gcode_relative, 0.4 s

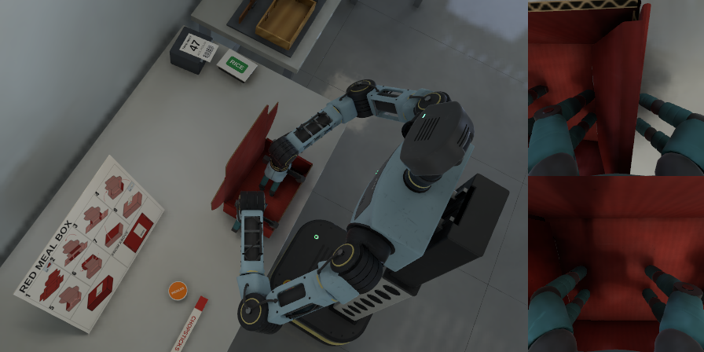R 373 -24 17, 0 0 -100, -2 100 0, 76, tips 19 -46 131, 19 46 131, -19 46 131, -19 -46 131. L 369 136 20, 0 -11 -99, -2 99 -11, 52, tips 19 33 119, 19 -35 130, -19 -36 131, -19 30 119. Base. Camera 229 621 1594, 10 -37 -92, -85 -51 11

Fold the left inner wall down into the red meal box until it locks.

T1 G91 G1 X0.0 Y0.0 Z0.0 A0.0 B0.0 C0.0 S60.6
T2 G91 G1 X0.0 Y0.0 Z0.0 A0.0 B0.0 C0.0 S44.9
T2 M100 (thumb) 0.0 -3.8 -3.4
T2 M100 (index) 0.0 1.3 -5.8
T2 M100 (middle) 0.0 1.2 -5.4
T2 M100 (ring) 0.0 -3.2 -3.3
